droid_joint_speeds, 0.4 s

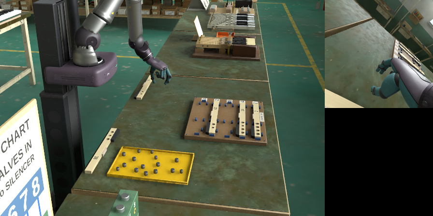R joints -41 40 17 130 71 -42 -23, 332 256 878, 1 0 -100, 100 1 1, 46, tips 15 16 124, 24 77 126, 6 77 125, -10 40 66, -22 39 60. Torso joints 739. Base. Camera 697 -1621 1621, -17 89 -42, 98 18 0

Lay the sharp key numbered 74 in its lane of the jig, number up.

[-0.41, 0.20, 0.22, -0.11, 0.37, -0.32, 0.16, 0.52, 0.000, 0.000, 0.000, 0.000, 0.000, 0.000, 0.000, 0.000, 0.000, 0.000, 0.000, 0.000, 0.000, 0.000, 0.000, 0.000, 0.000, 0.000, 0.000]
